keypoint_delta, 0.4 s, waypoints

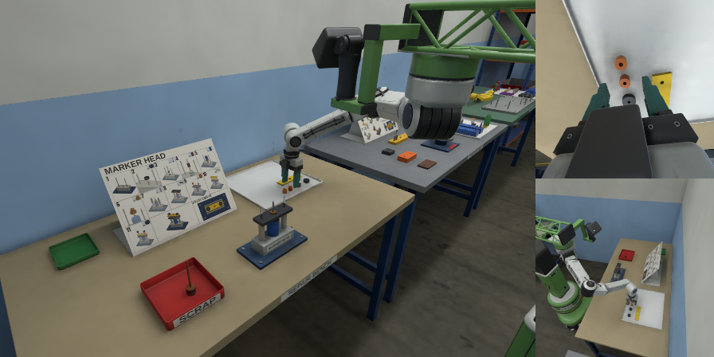R 100 639 1228, 0 100 0, -68 0 74, 58. Base. Camera 1484, 0 45 89, 100 0 0

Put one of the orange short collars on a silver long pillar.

R500526500482500521520500480 B500500500
